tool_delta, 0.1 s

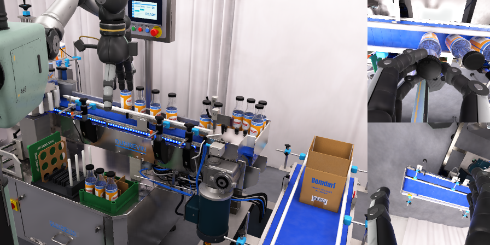R -160 307 857, 0 100 0, 6 0 100, 126, tips 0 -75 145, 23 74 147, 0 74 147, -23 74 147. L -290 568 1856, 0 100 4, 89 2 -45, 35, tips 0 27 144, 23 -11 146, 0 -25 146, -23 -13 146. Base. Camera 1146, 2 40 91, 100 -4 0

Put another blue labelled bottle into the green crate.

R500499500500500500500 L479504468500500500485t500478492i500512495m500513496r500513496 B500500500
